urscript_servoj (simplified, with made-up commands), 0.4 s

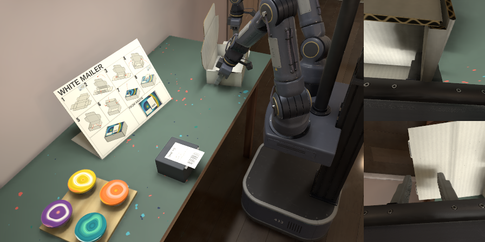R joints 14 27 4 88 -19 64 -15, 484 -324 35, -2 8 -100, -22 97 8, 45. L joints -55 31 -24 119 -46 32 84, 422 50 19, 43 9 -90, -22 98 0, 9. Torso joints 357. Base. Camera -63 1113 872, 41 -61 -68, -87 -48 -9
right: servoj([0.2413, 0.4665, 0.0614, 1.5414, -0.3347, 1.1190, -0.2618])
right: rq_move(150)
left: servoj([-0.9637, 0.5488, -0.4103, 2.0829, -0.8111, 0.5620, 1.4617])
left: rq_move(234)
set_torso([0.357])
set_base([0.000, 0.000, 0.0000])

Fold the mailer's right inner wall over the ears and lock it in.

right: servoj([0.2472, 0.4896, 0.0562, 1.5590, -0.3402, 1.0776, -0.2576])
left: servoj([-1.0082, 0.5699, -0.4574, 2.1021, -0.8742, 0.5289, 1.5376])
left: rq_move(255)
